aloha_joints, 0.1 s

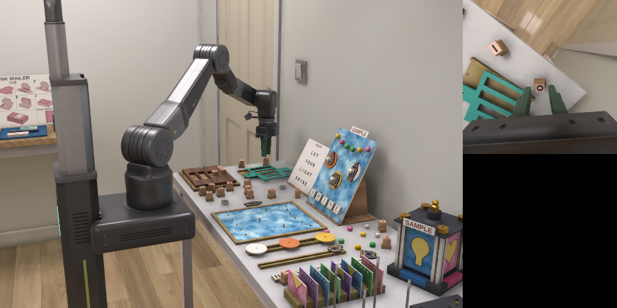R joints -40 65 48 0 67 88, 625 389 56, 0 0 -100, 74 67 0, 30. Torso joints 463. Base. Camera -216 -1478 653, 33 90 -28, 94 -35 -1
[-0.697, 1.139, 0.834, 0.001, 1.170, 1.531, 0.27, 0.463, 0.000, 0.000, 0.000]

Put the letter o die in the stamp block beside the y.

[-0.696, 1.143, 0.831, 0.000, 1.169, 1.543, 0.27, 0.463, 0.000, 0.000, 0.000]
